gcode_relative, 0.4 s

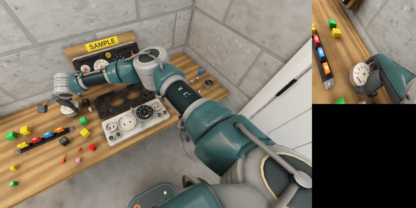R 625 188 48, 1 0 -100, 79 61 0, 51, tips 15 2 125, 15 91 126, 6 44 67, -10 40 59, -21 39 53. Base. Camera 121 -31 600, 51 -25 -82, -43 -90 0

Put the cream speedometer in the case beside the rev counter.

G91 G1 X-53.0 Y-63.9 Z37.5 A0.4 B-0.1 C-3.5 S35.9
M100 (middle) 0.0 0.0 -1.9
M100 (little) -0.4 0.8 -1.2
